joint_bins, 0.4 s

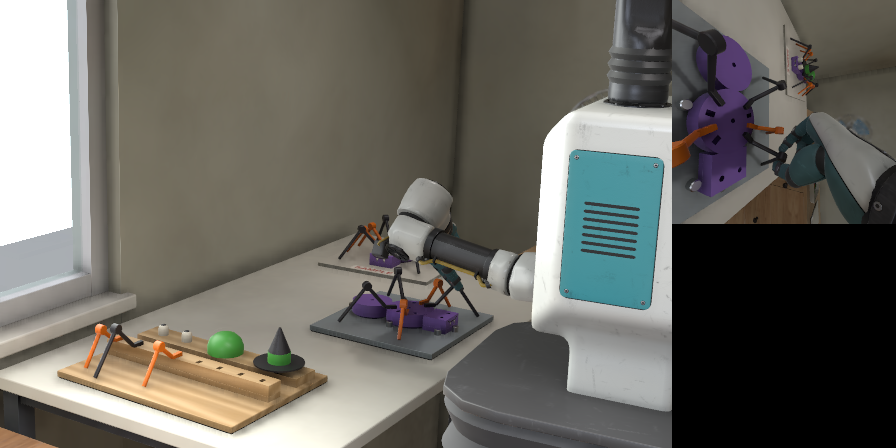R joints 21 37 73 -13 -84 26, 411 -639 82, -43 -37 -82, 66 -75 0, 5, tips 15 33 124, 16 62 125, 7 44 64, -9 41 58, -22 40 52. Torso joints 400. Base. Camera -240 1175 663, 43 -87 -24, -89 -45 3

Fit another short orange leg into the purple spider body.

132 123 155 133 110 121 22 128 126 128 128 128 128 127 127 134 127 127 131 128 127 131 128 128 128 128
